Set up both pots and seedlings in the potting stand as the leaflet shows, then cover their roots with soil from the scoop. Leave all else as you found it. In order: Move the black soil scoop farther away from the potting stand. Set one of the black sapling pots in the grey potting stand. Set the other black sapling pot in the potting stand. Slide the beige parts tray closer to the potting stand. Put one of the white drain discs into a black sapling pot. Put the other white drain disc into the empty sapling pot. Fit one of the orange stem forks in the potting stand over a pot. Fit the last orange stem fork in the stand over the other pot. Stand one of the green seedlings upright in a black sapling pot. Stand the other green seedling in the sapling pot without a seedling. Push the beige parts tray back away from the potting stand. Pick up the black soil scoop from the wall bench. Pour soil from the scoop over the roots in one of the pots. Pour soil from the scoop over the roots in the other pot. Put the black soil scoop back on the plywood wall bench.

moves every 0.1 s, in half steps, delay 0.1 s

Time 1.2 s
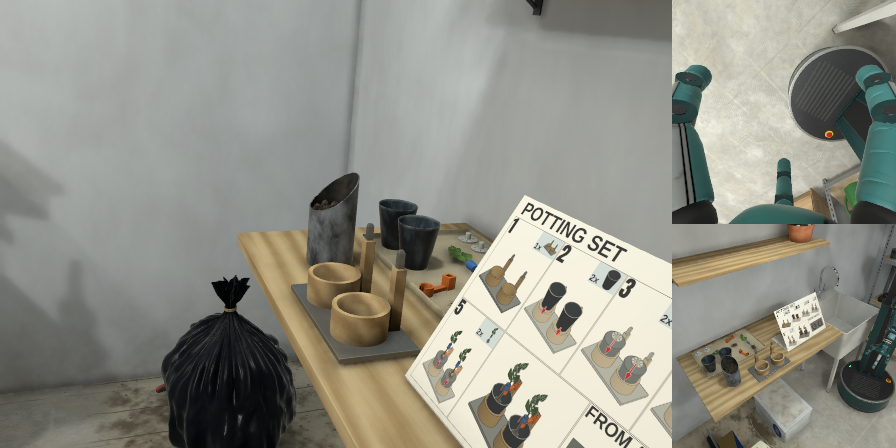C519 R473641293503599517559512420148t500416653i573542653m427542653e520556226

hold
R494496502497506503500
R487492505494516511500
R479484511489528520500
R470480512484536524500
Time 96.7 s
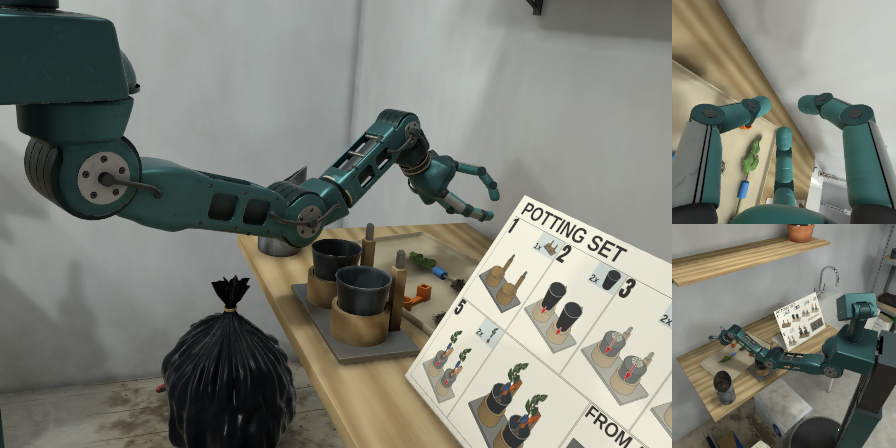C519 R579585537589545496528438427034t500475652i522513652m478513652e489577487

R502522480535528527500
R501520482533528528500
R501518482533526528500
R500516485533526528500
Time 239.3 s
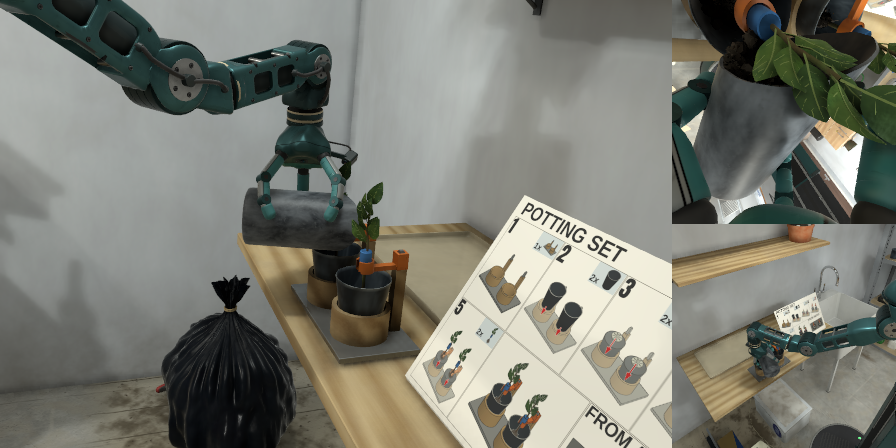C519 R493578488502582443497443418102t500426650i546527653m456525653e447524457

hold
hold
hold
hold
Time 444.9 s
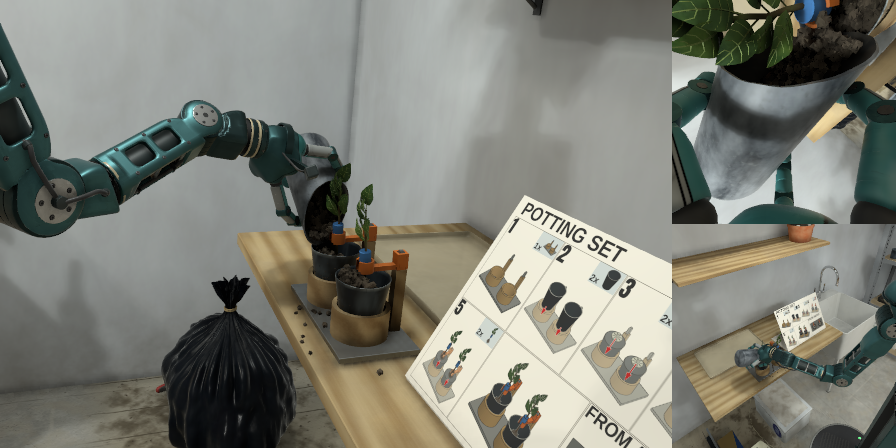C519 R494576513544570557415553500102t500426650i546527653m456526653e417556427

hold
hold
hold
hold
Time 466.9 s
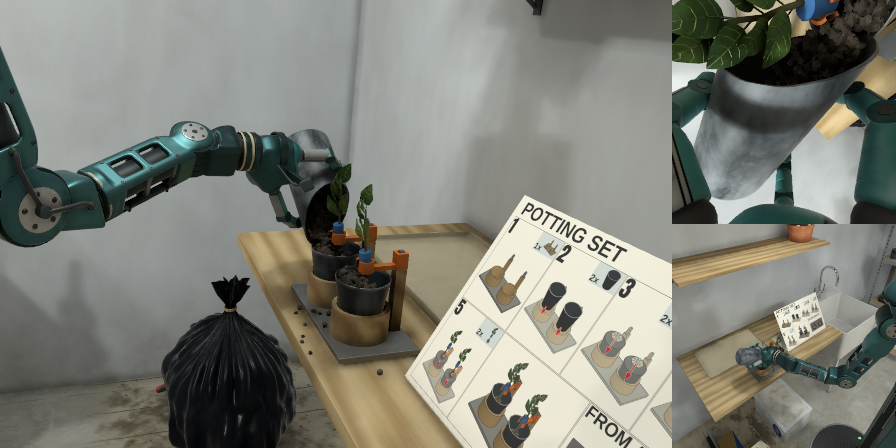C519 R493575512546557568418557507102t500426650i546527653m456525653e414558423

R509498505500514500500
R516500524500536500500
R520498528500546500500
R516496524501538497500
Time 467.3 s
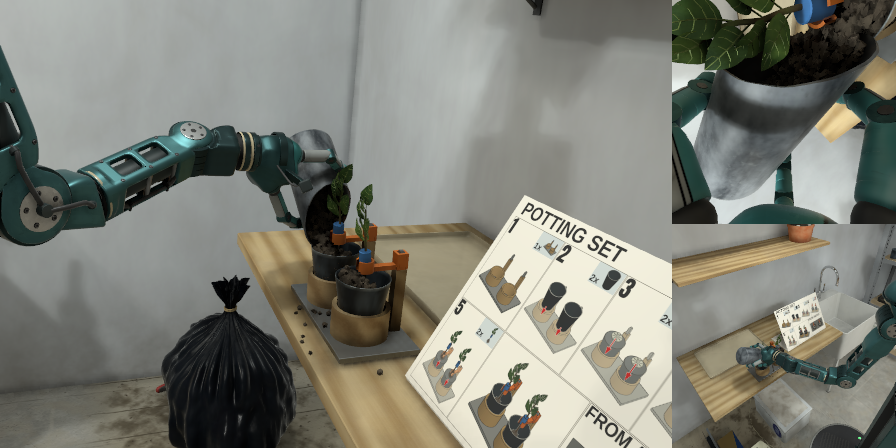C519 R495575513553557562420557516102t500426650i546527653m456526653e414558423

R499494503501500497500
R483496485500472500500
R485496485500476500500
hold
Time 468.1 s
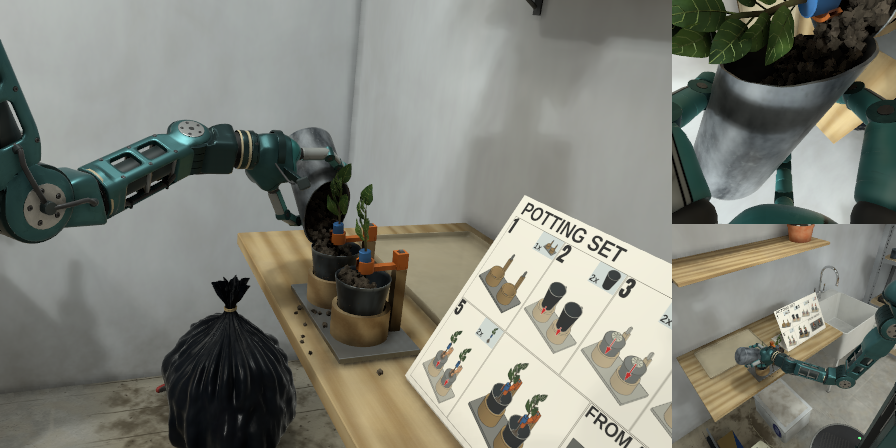C519 R494574514552557564420558514102t500426650i546527653m456525653e414557424

hold
hold
hold
hold
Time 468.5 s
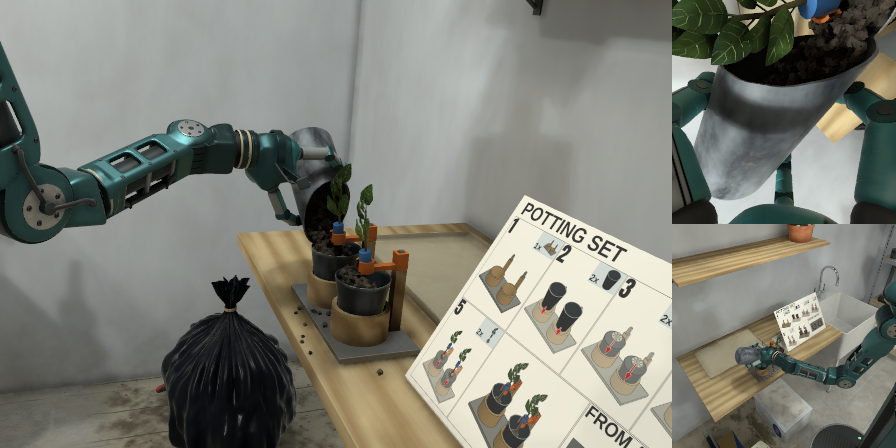C519 R494574514552557564420558514102t500426650i546527653m456525653e414558424

hold
hold
hold
hold
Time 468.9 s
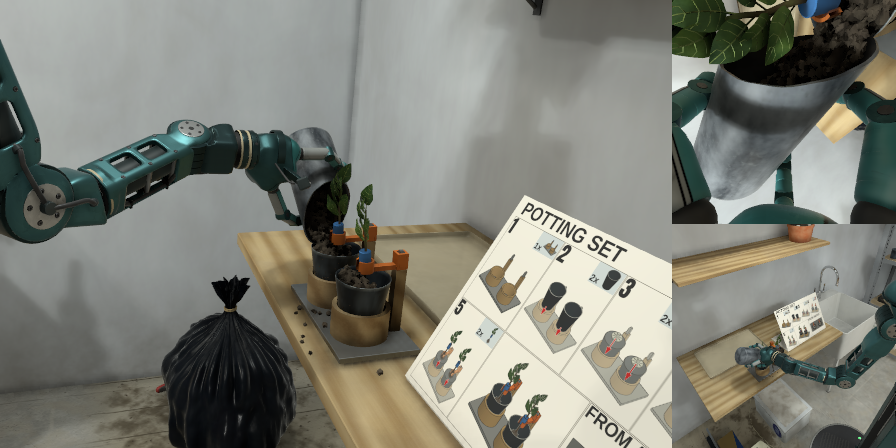C519 R494574514552557564420558514102t500426650i546527653m456525653e414558424

hold
hold
hold
hold
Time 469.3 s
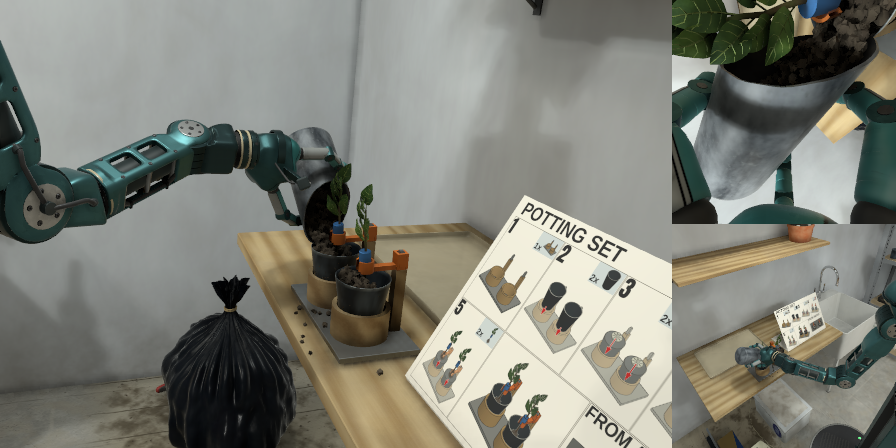C519 R494574514552557564420558514102t500426650i546527653m456525653e414558424

hold
hold
hold
hold
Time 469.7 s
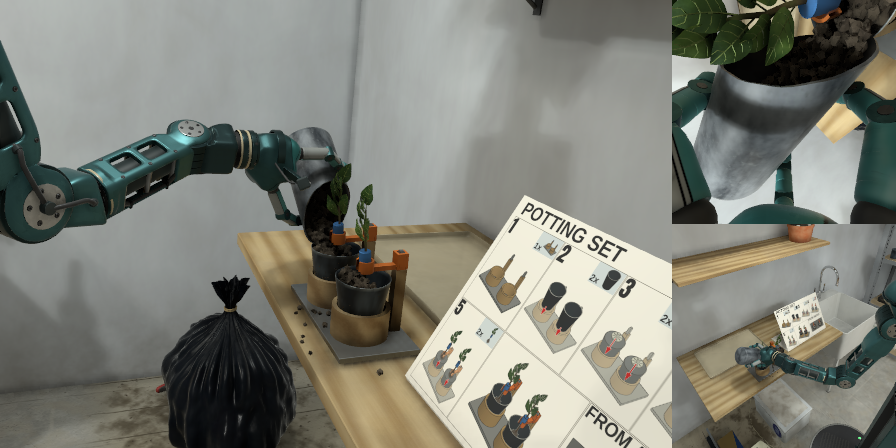C519 R494574514552557564420558514102t500426650i546527653m456525653e414558424

hold
hold
hold
hold
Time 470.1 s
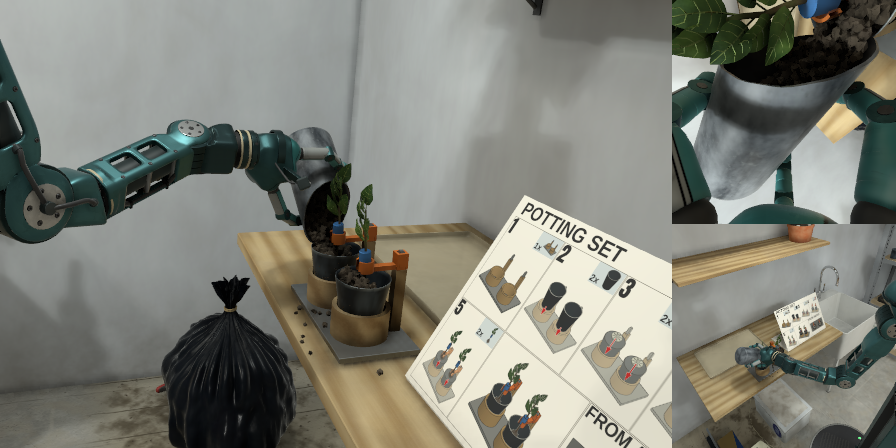C519 R494574514552557564420558514102t500426650i546527653m456525653e414558424

hold
hold
hold
hold
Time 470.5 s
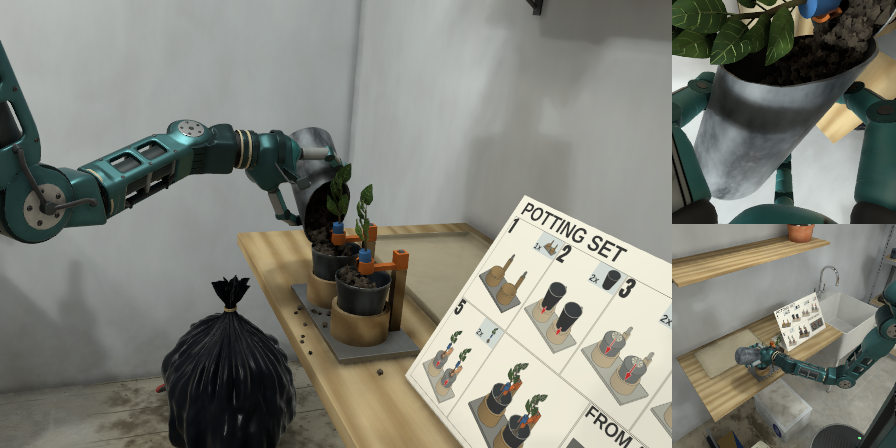C519 R494574514552557564420558514102t500426650i546527653m456525653e414558424

hold
hold
hold
hold
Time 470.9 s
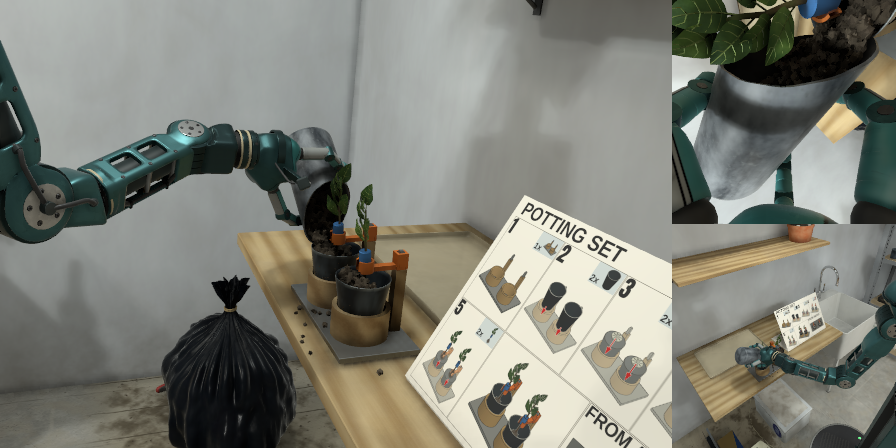C519 R494574514552557564420558514102t500426650i546527653m456525653e414558424

hold
hold
hold
hold
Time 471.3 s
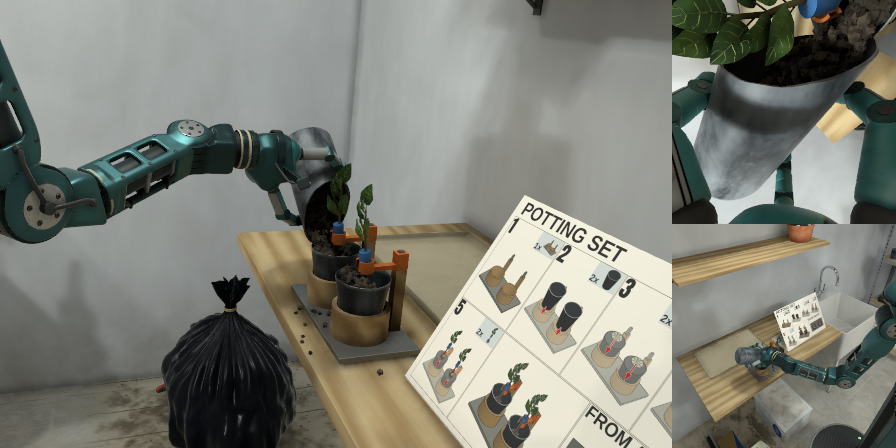C519 R494574514552557564420558514102t500426650i546527653m456525653e414558424

hold
hold
hold
hold
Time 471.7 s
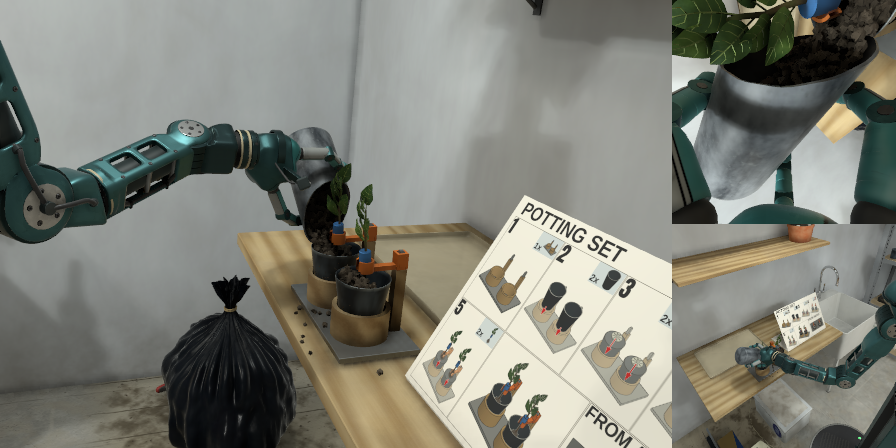C519 R494574514552557564420558514102t500426650i546527653m456525653e414558424

hold
hold
hold
hold
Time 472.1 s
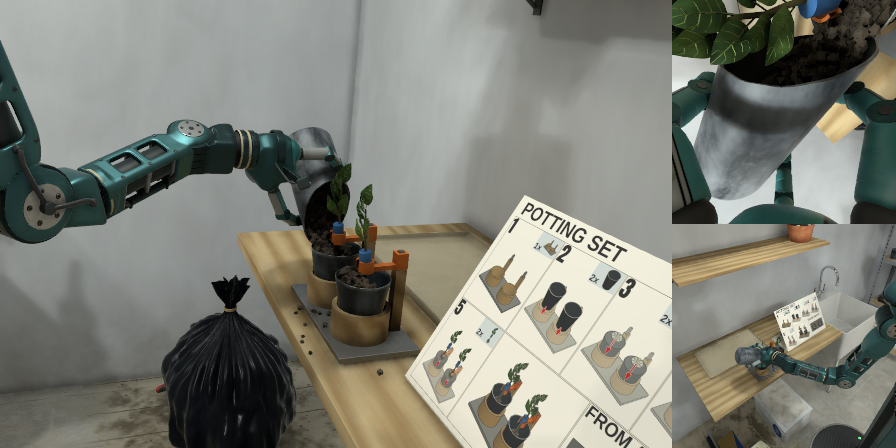C519 R494574514552557564420558514102t500426650i546527653m456525653e414558424

hold
hold
hold
hold
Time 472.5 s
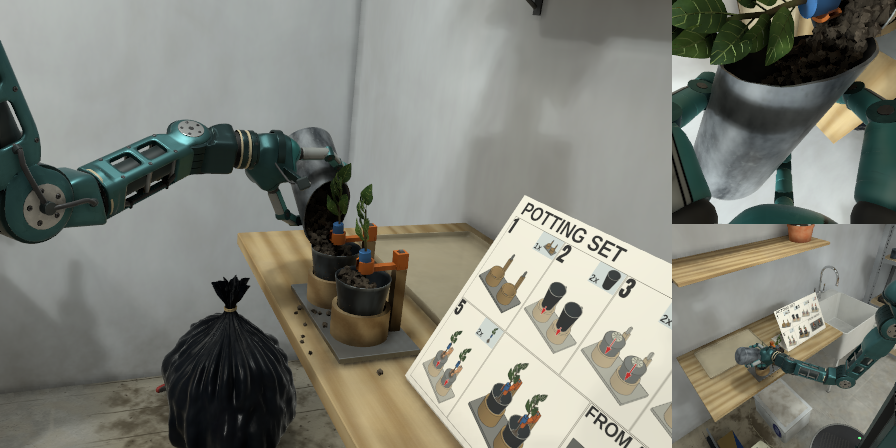C519 R494574514552557564420558514102t500426650i546527653m456525653e414558424

hold
hold
hold
hold
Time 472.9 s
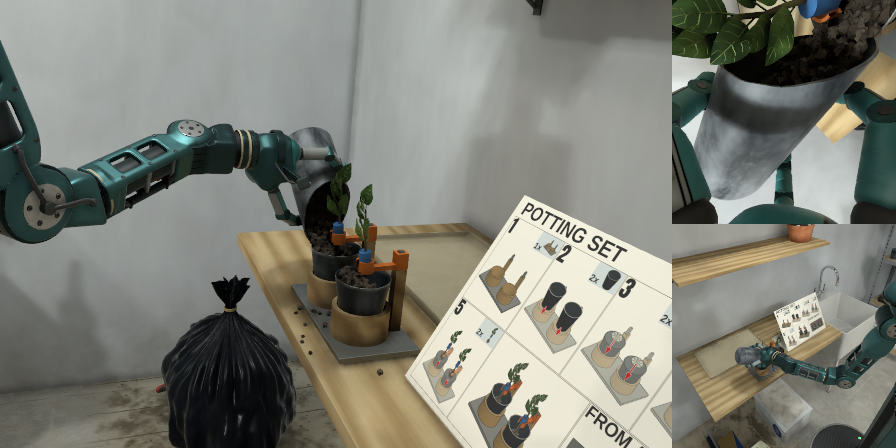C519 R494574514552557564420558514102t500426650i546527653m456525653e414558424

hold
hold
hold
hold
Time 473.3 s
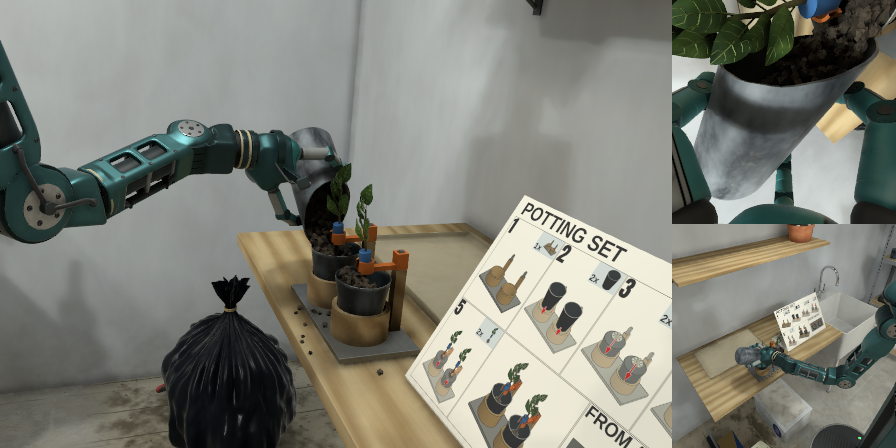C519 R494574514552557564420558514102t500426650i546527653m456525653e414558424

hold
hold
hold
hold
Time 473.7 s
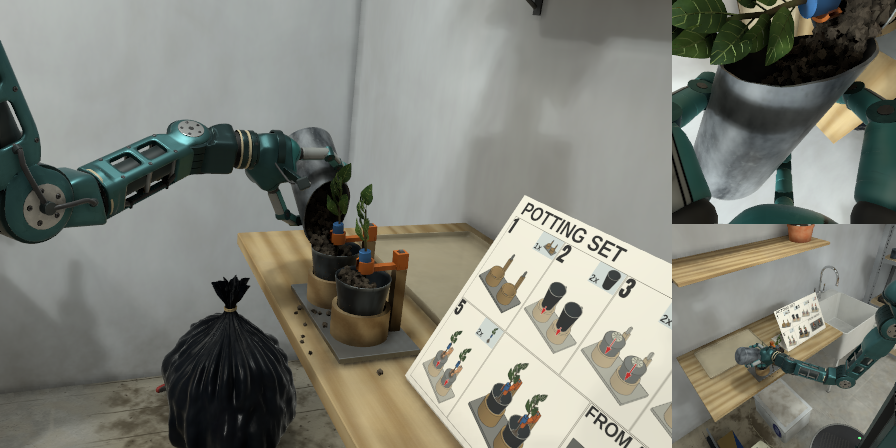C519 R494574514552557564420558514102t500426650i546527653m456525653e414558424

hold
hold
hold
hold
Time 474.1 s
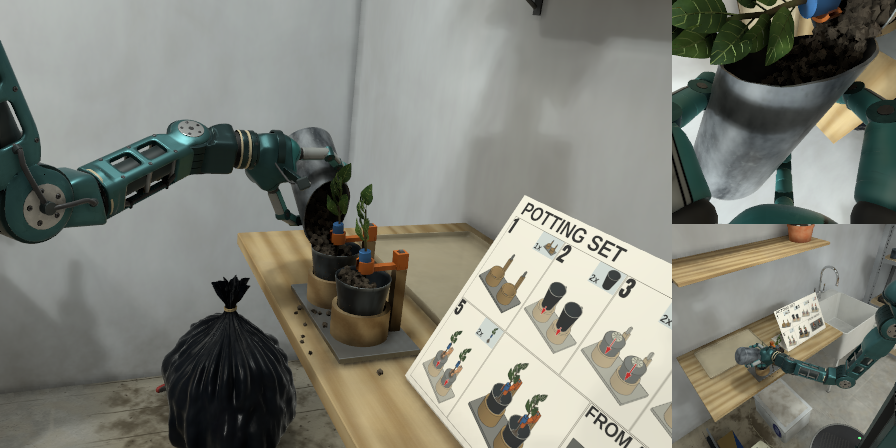C519 R494574514552557564420558514102t500426650i546527653m456525653e414558424

hold
hold
hold
hold
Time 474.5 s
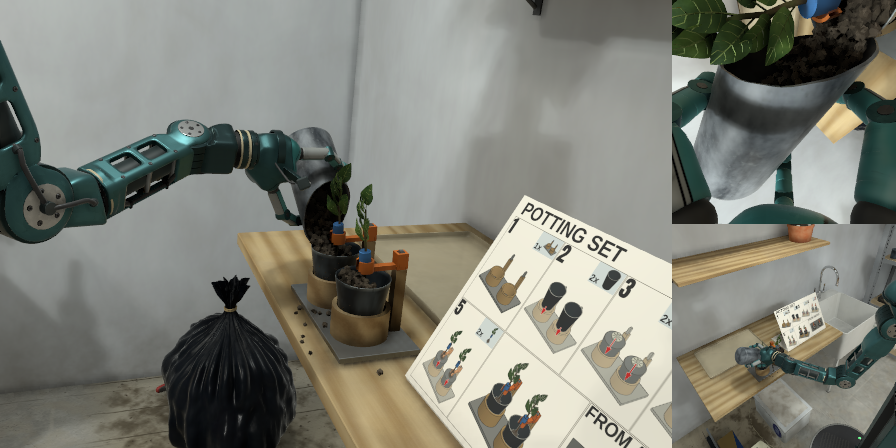C519 R494574514552557564420558514102t500426650i546527653m456525653e414558424

hold
hold
hold
hold
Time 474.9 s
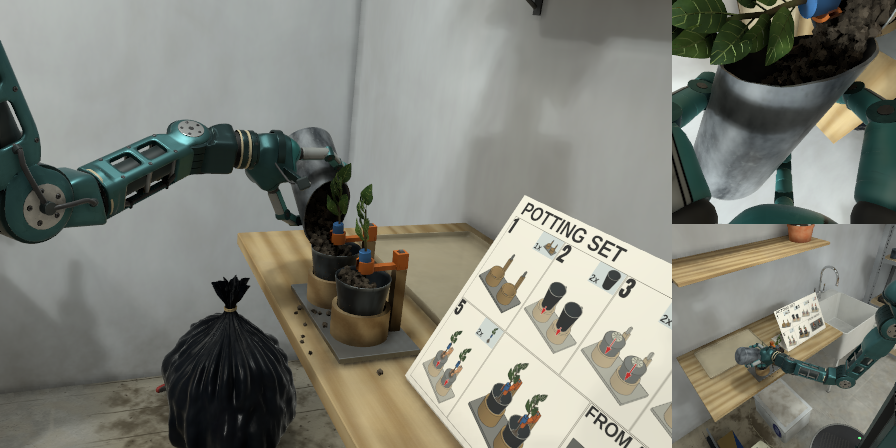C519 R494574514552557564420558514102t500426650i546527653m456525653e414558424

hold
hold
hold
R498502501493498499500
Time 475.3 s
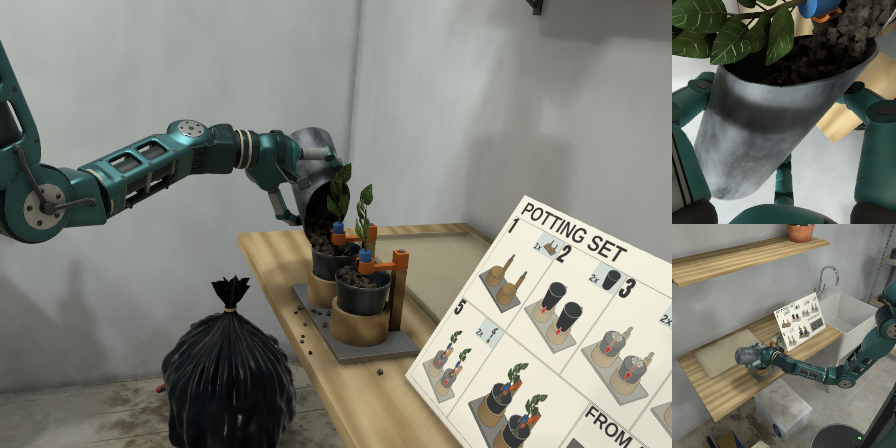C519 R494574514552557564420558514102t500426650i546527653m456525653e414558424

R496506502486498497500
R497508503483498496500
R497508503483498496500
R496510502483498496500
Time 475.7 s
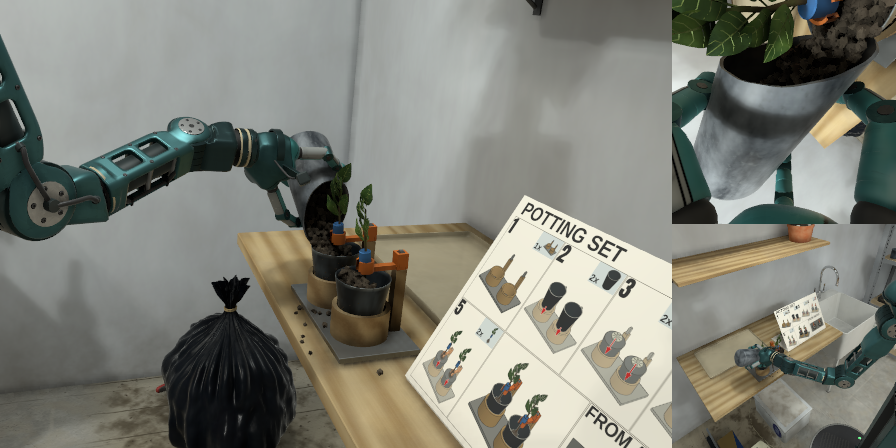C519 R494576514552562559421560507102t500426650i546527653m456525653e415557426

R496510502483496494500
R496510502483496494500
R496508502483498496500
R495510504481498495500
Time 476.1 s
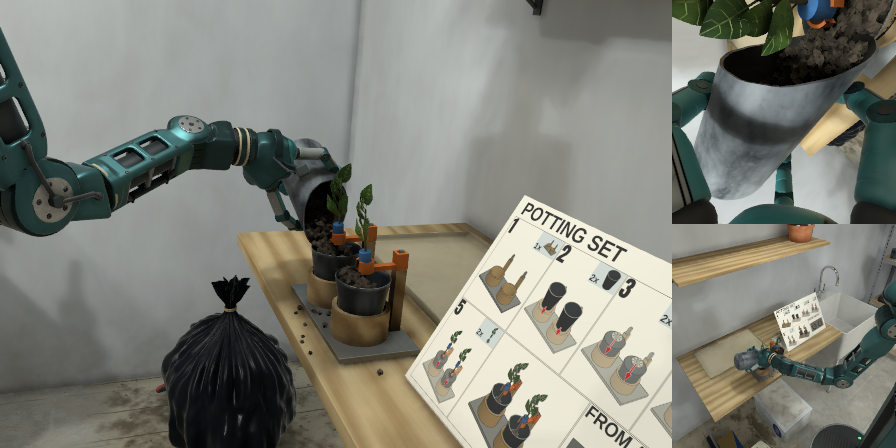C519 R493578515553567552423563497102t500426650i546527653m456526653e415557427

R492512507476496495500
R490514508475494493500
R492514507475496493500
R492512507476496495500
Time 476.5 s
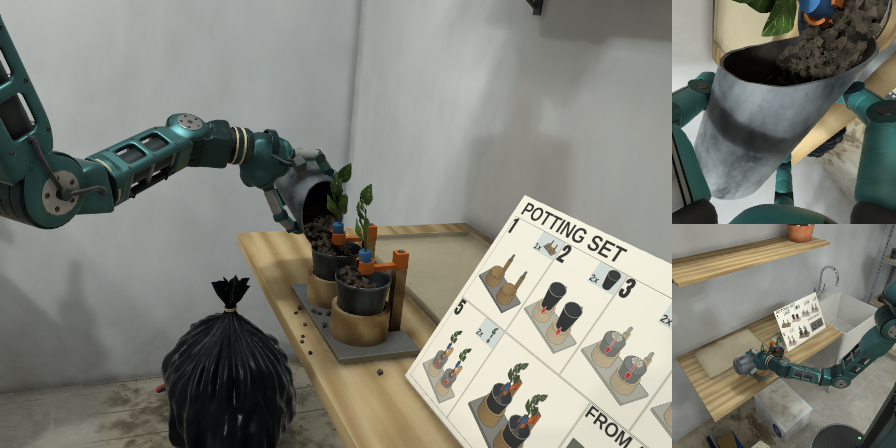C519 R492582516555573541426565484102t500426650i546527653m456526653e416555431

R491512506476496495500
R493512503475496493500
R493510503475494493500
R487512501475488491500
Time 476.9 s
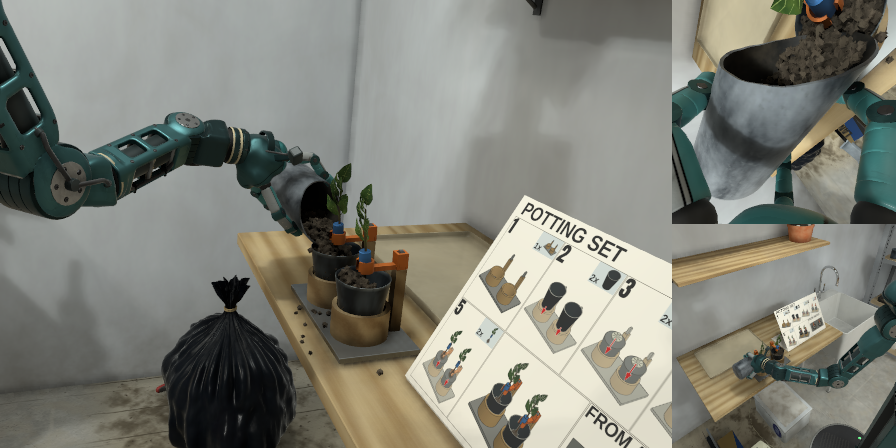C519 R490585517558576529430564470102t500426650i546527653m456526653e416554435

R484512498478484488500
R489514500478492488500
R497514508478504489500
R503512514478510489500
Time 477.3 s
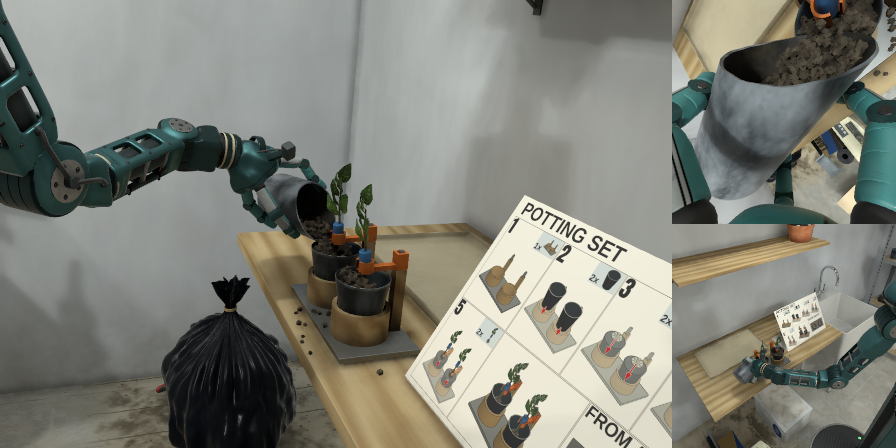C519 R488588517562576519437563454102t500426650i546527653m456526653e415554436

R503512514478508488500
R495512504479496487500
R485512491479484487500
R484512483482480488500
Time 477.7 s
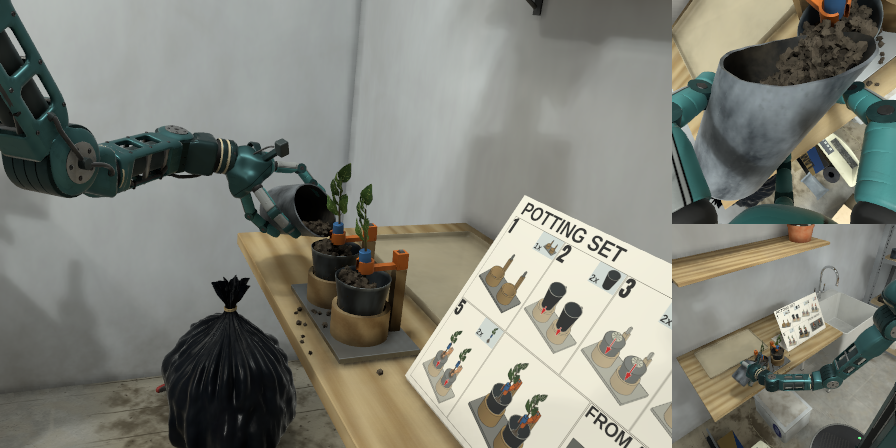C519 R488591518569572506443560444102t500426650i546527653m456526653e416550443

R487508484487482488500
R495510493487492490500
R502510506487502490500
R507510512487508490500
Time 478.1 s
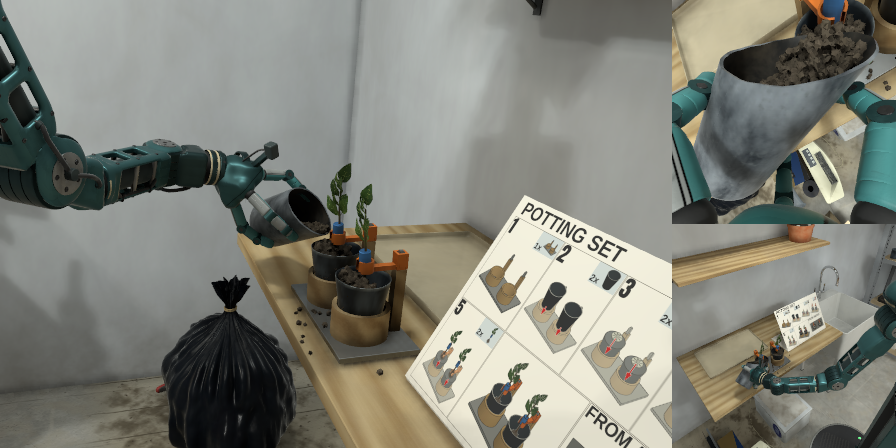C519 R486593515574567505453557433102t500426650i546527653m456526653e413552439

R505510511489506489500
R497508499489496489500
R491506489487488488500
R491504493485490489500
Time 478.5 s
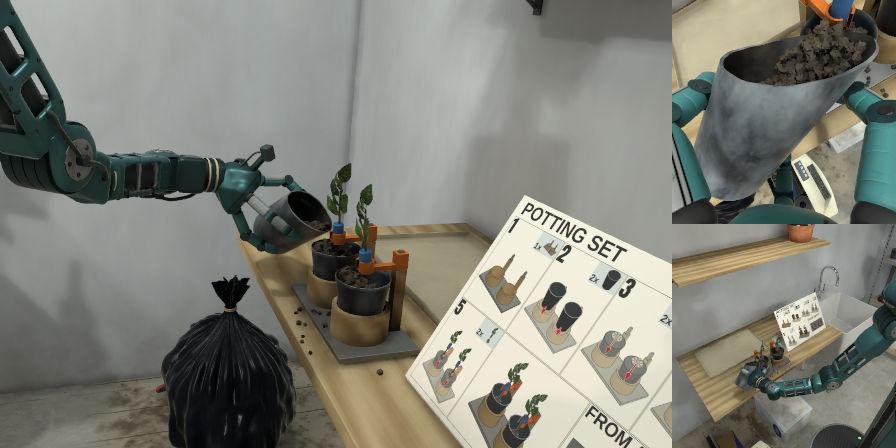C519 R487595517579561499457554428102t500426650i546527653m456526653e414549445

R493500509484496487500
R492500523481500486500
R490498528482500488500
R493498520489500494500
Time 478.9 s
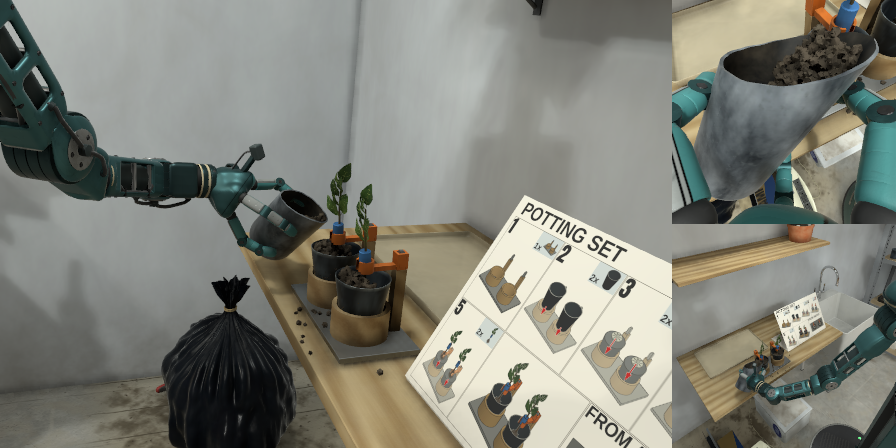C519 R485595519585552494465548420102t500426650i546527653m456526653e414547449

R496498506
hold
hold
hold
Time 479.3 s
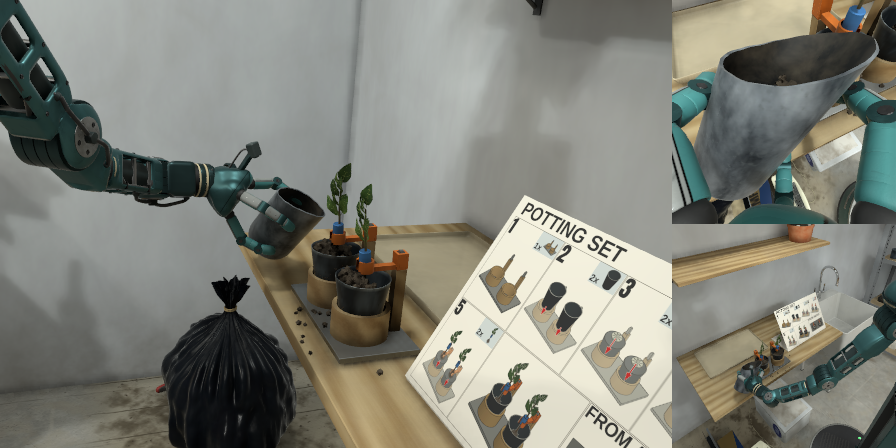C519 R485595520586551492466546418102t500426650i546527653m456526653e414544453

hold
hold
R501500502
hold
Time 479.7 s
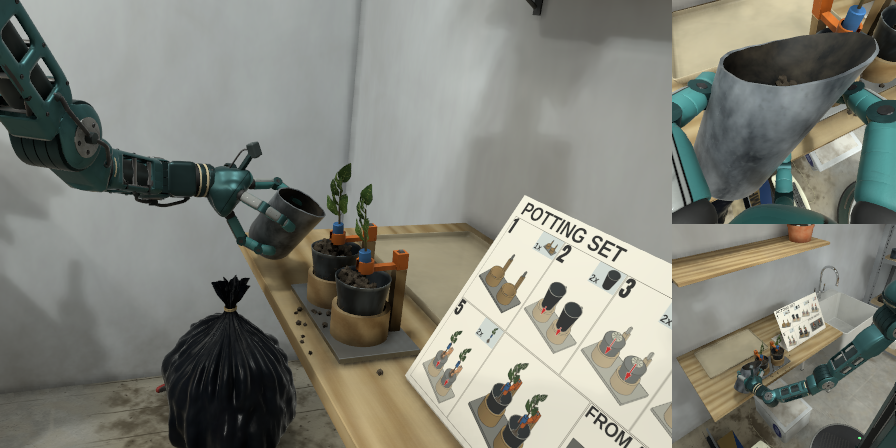C519 R485595520586551492465546418102t500426650i546527653m456526653e414544453

hold
hold
hold
hold
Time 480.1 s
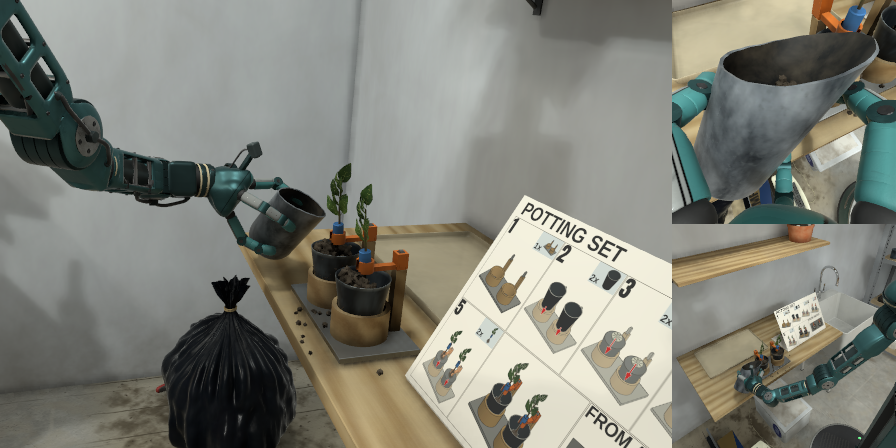C519 R485595520586551492465546418102t500426650i546527653m456526653e414544453

hold
hold
hold
hold
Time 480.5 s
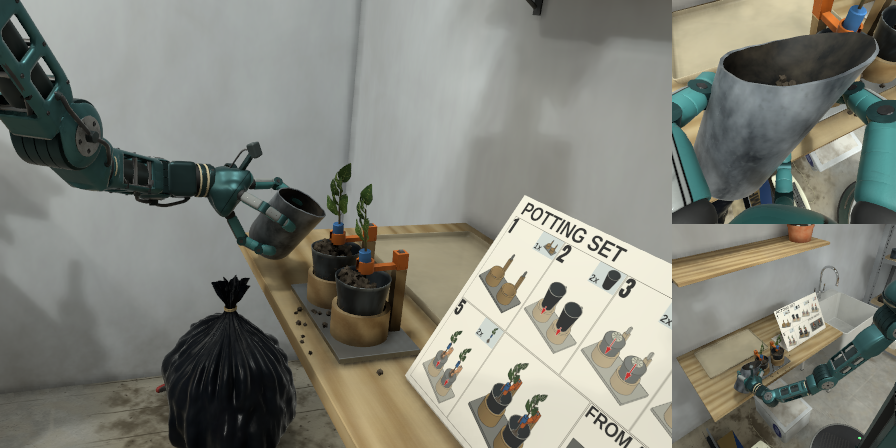C519 R485595520586551492465546418102t500426650i546527653m456526653e414544453

hold
hold
hold
hold
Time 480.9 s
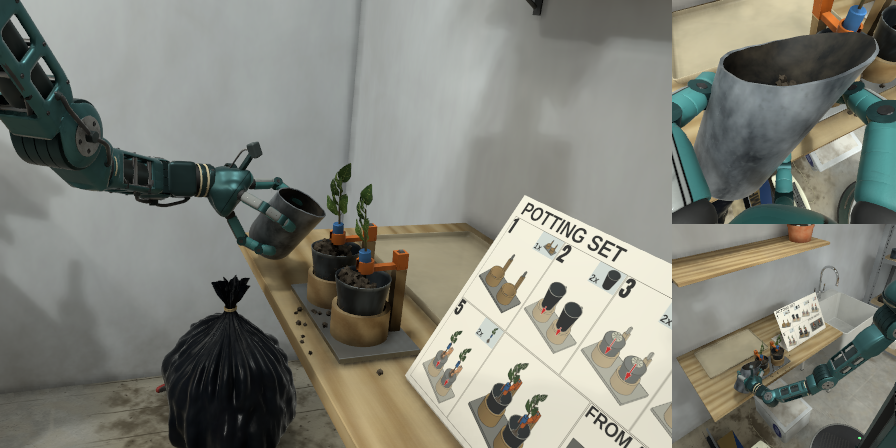C519 R485595520586551492465546418102t500426650i546527653m456526653e414544453

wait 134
R510494513492488497500
R521486526485474495500
R531478533480466493500
R533474534478462489500
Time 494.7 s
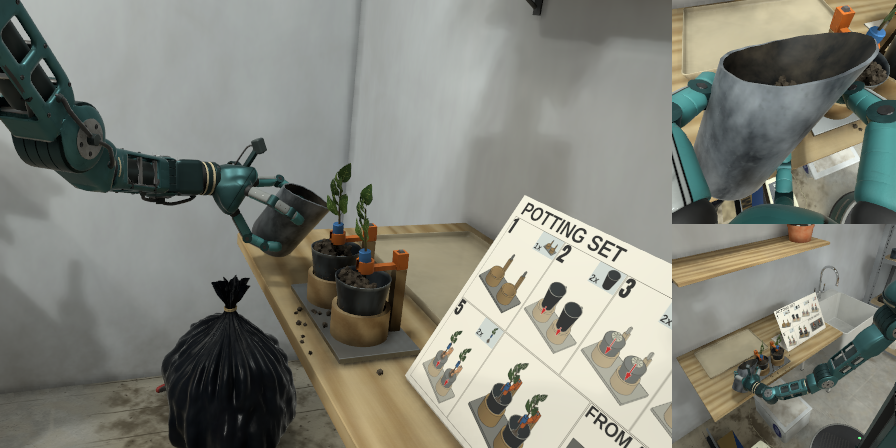C519 R488593524588548499477540411102t500426650i546527653m456526653e415544452

R531472535479458487500
R529470534481456484500
R527470530484456483500
R526470526488458481500
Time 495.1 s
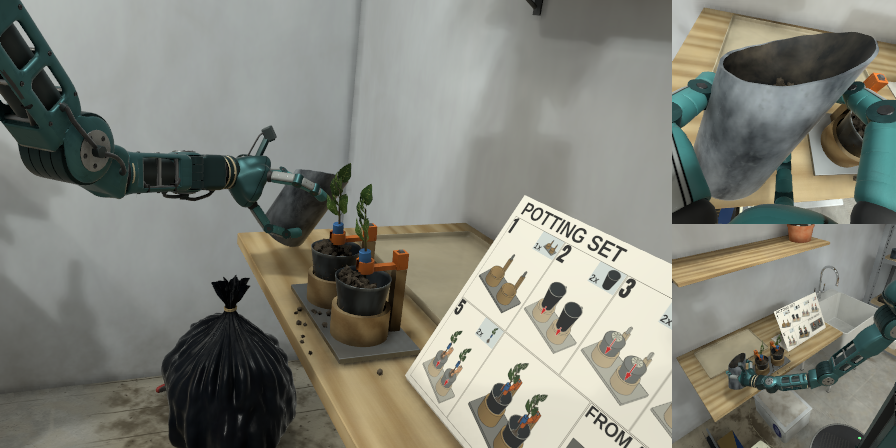C519 R495587533589540519509526404102t500426650i546527653m456526653e419547448

R518474518491468484500
R510484509494482491500
hold
hold
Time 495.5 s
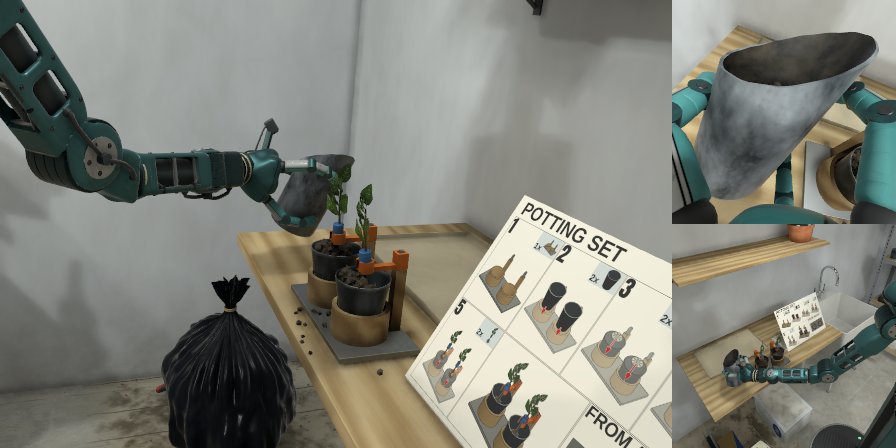C519 R498582536588534535530518406102t500426650i546527653m456526653e423548444

hold
hold
hold
hold
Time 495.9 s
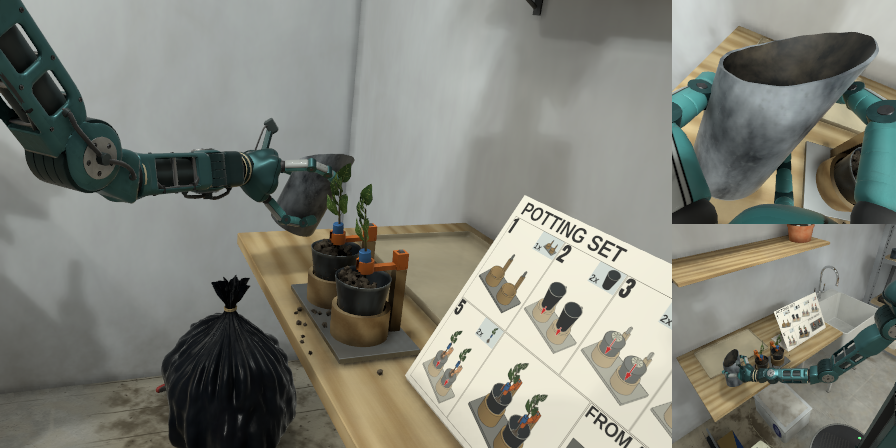C519 R498582536588534535530518406102t500426650i546527653m456526653e423548444

hold
hold
hold
hold
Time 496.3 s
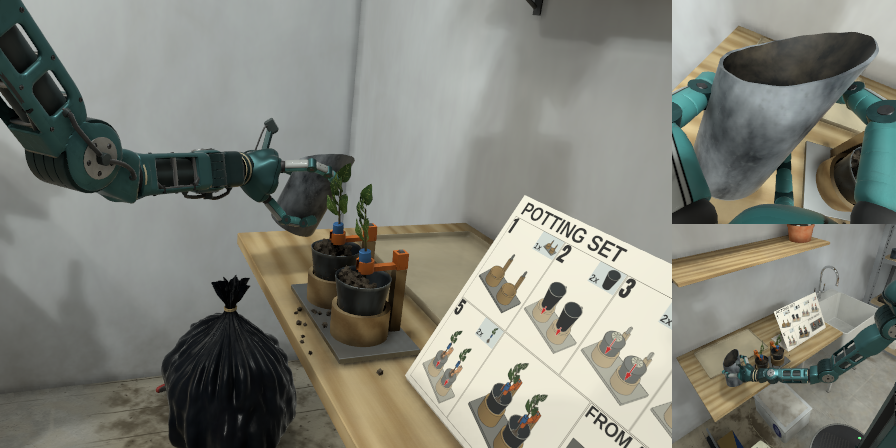C519 R498582536588534535530518406102t500426650i546527653m456526653e423548444

R499498498
hold
hold
hold
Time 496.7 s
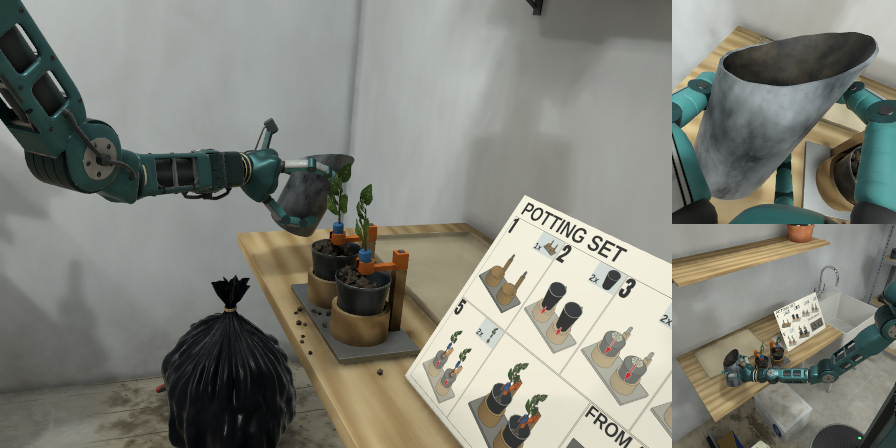C519 R498582536588534535530518406102t500426650i546527653m456526653e423548444

hold
hold
hold
hold
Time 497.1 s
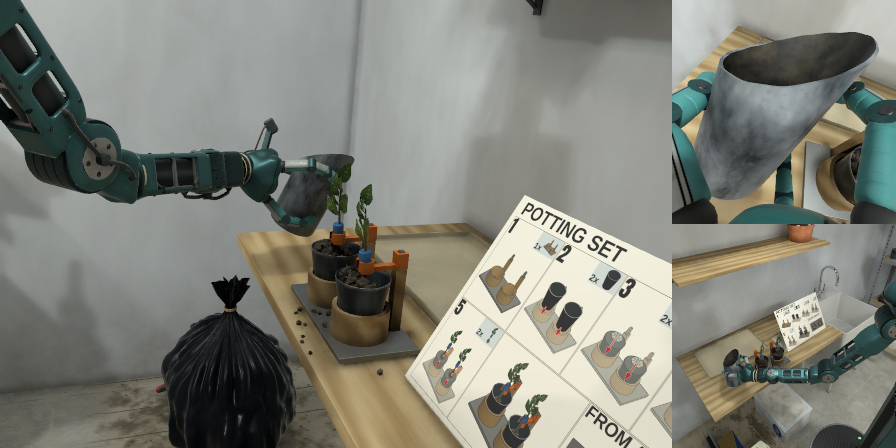C519 R498582536588534535530518406102t500426650i546527653m456526653e423548444

hold
hold
hold
hold
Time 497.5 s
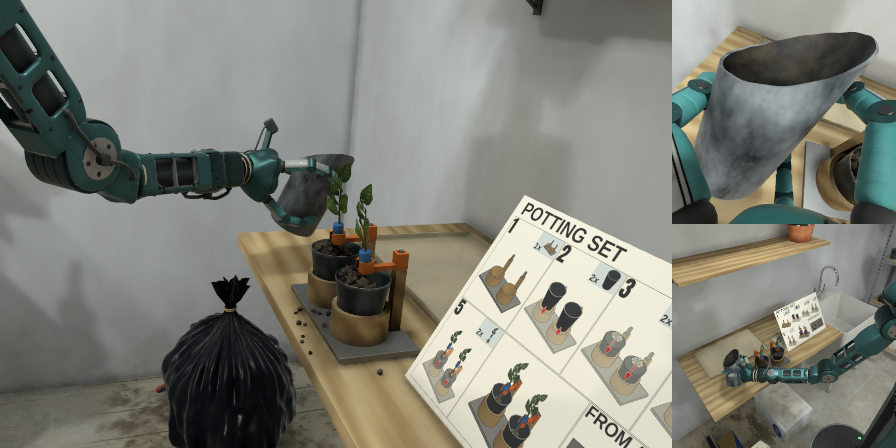C519 R498582536588534535530518406102t500426650i546527653m456526653e423548444

R513478510495476489500
R523456519491452478500
R524450516496450474500
R516458508501458476500
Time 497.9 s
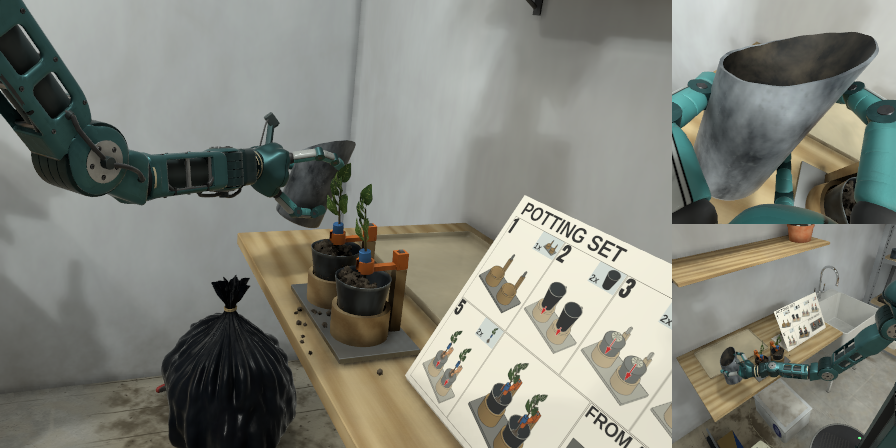C519 R501576539581527552551510415102t500426650i546527653m456526653e426548442

R510462503504462479500
R504462500507464480500
R503456497511466478500
R501452493515468479500
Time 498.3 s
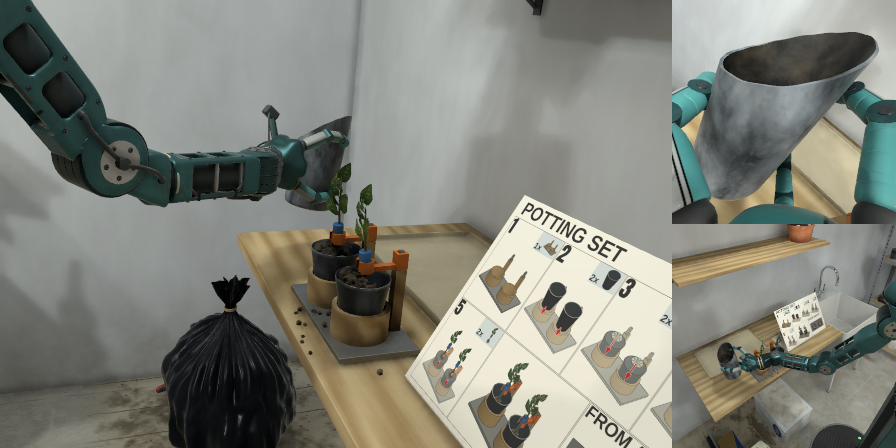C519 R502568541567512573574503432102t500426650i546527653m456526653e432547439

R501458491517474482500
R501466491514482488500
R500480494508490493500
hold
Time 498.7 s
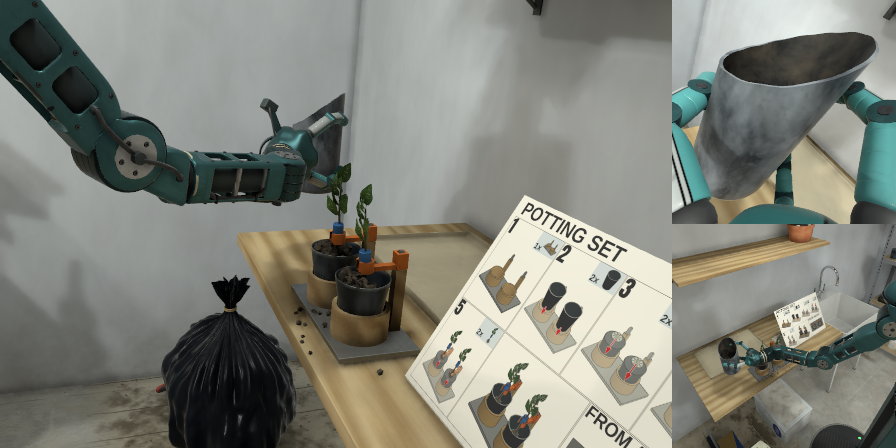C519 R502559539554497584584500446102t500426650i546527653m456526653e438544438

R498498501
hold
hold
hold
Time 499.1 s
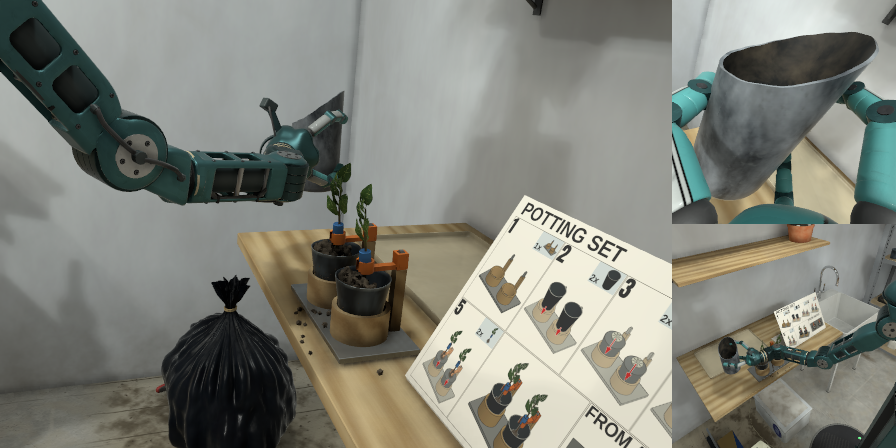C519 R502559539553496585585499447102t500426650i546527653m456526653e439544438

hold
hold
R498504501
R500514500e500514500
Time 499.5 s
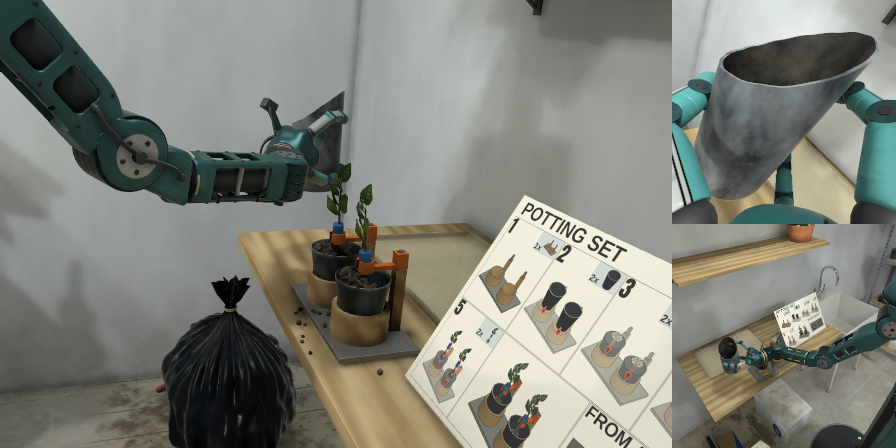C519 R502559539553496584585499447102t500426650i546527653m456526653e439544438

R500526500e499530498
R500538500e499542498
R500548500e500542500
R500554500e503542501
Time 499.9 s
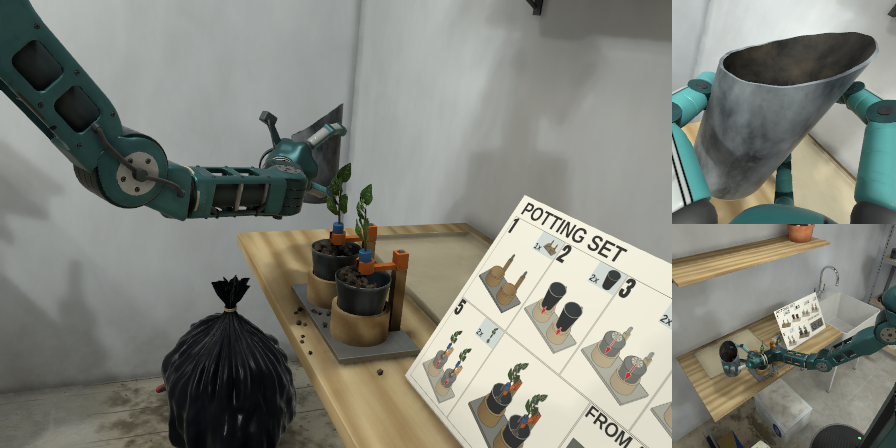C519 R502566539553496584585499447102t500426650i546527653m456526653e439549438

R500550500e501542502
R500542500e500544500
R499542498e500544500
R499542498e500542500
